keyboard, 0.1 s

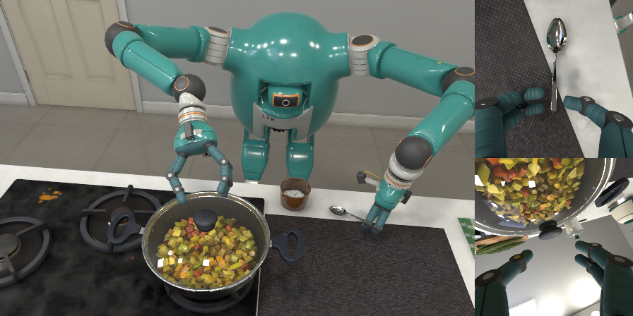R -66 541 561, 15 47 -87, 96 -27 2, 66, tips 0 -42 146, 12 41 147, -12 41 147. L 343 746 673, -13 99 7, 50 0 87, 26, tips 0 22 130, 12 -21 131, -12 -21 131. Camera 756, 0 63 78, 100 -1 0

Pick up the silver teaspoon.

L> f2
